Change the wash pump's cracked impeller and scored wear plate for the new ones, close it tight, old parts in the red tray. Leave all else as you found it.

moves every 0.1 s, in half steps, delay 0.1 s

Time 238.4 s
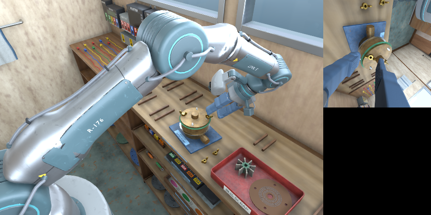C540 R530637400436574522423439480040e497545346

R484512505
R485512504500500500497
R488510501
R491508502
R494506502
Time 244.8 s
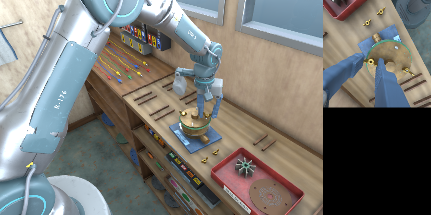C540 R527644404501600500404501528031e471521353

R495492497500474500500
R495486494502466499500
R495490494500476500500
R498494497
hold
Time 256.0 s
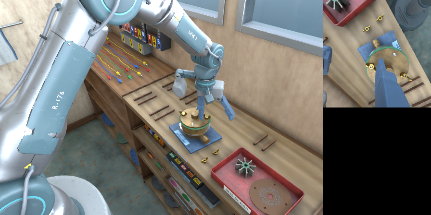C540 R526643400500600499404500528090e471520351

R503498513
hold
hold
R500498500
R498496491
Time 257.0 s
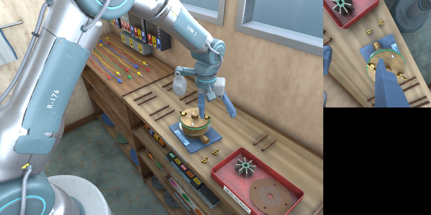C540 R526639396500600500403500522090e469517348

R514502415500446500460
R515530419500438500460
R512556437500434500460
R507576464500438500469
R505582483500446500500
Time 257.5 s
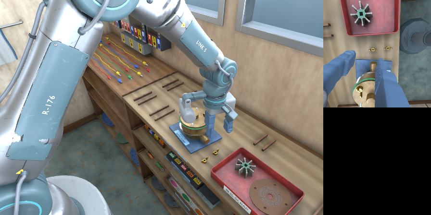C540 R530646377500600501405500470046e472515340

R501572492499456498500
R501554494499468498500
R499526496499482498500
hold
R499496498
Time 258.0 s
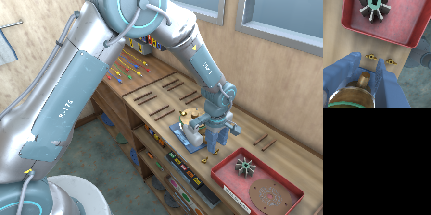C540 R531661376500600500418500442038e480523343

hold
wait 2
R498498501
hold
R498498501
hold
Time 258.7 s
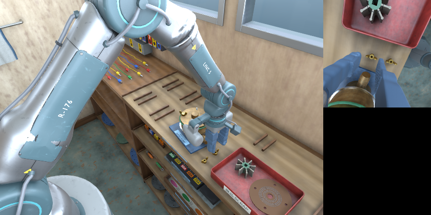C540 R531661376500600500418500443038e480523343

hold
R498512497503502500500
R496528495
R498534497500502500500
R499528498
R500516500
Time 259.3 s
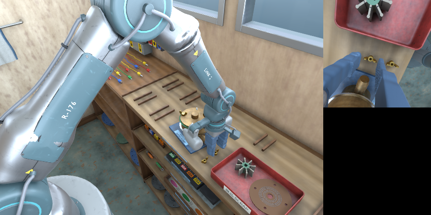C540 R531666376500600500417500444038e482526345

R500506500
R501500502
hold
hold
R497498500500500500487
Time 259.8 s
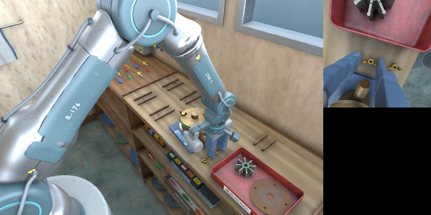C540 R531669376500600500417500444038e484528346

hold
R499498498
hold
R499496498
R497484500
R497472500500500500494
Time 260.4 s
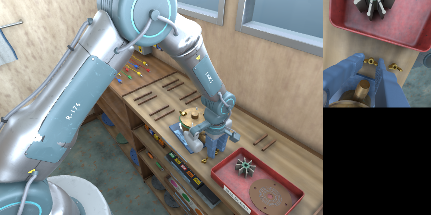C540 R531669376500600500417500444031e484528346

R499466498
R499470498
R499480498
hold
hold
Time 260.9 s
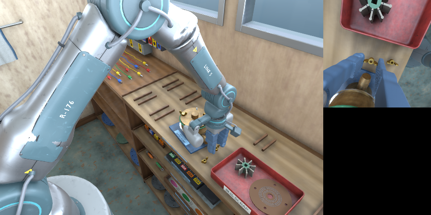C540 R531662376500600500417500444031e481524344

R498470501500526500500
R497440502500554500500
R495420504500566500500
R494420505500570500500
R496426511500572500500
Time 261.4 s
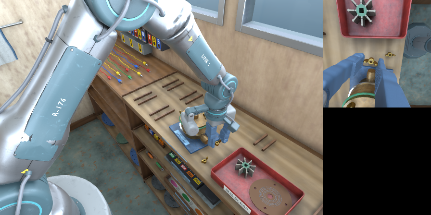C540 R531652376500600500404500473031e476518341

R494434518500574500500
R491448530498574501500
R488460543498572501500
R489476557500572500500
R486488567501574502500
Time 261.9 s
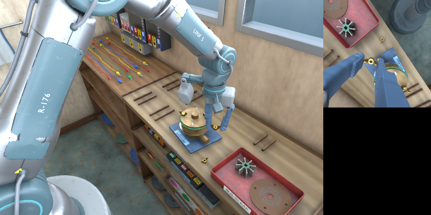C540 R529637383500600500408500539031e469513340

R484496574501574502500
R484500576502572499500
R482500578502572499500
R484498576500574500500
R485498575500572500500
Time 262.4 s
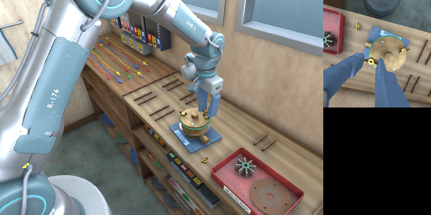C540 R525636405500600500459500591031e468519352

R484500571502568499500
R486506554503554500500
R492510535503536500500
R497508515502518499500
hold
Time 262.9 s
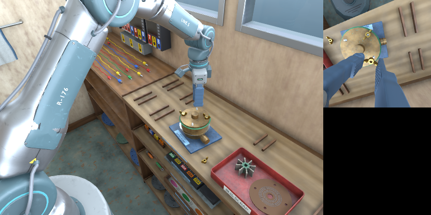C540 R523637420500600500505500600031e468524359

hold
R499498496501500502500
R500498497
hold
R500498497
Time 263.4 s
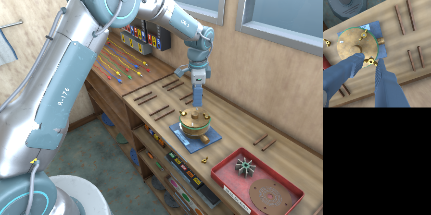C540 R523638420500600501508499600031e468524359

R502508496499500498500
R506518495499502498500
R506520498
R503514498
R498508497
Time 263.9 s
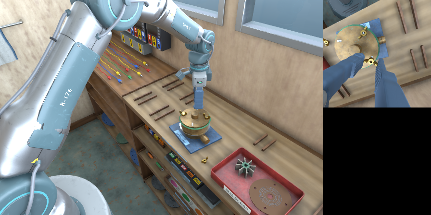C540 R524641420500600500509500600031e469526360

R498504497
R499504498
R500504497
R500502497500504500500
R500502497500508500500
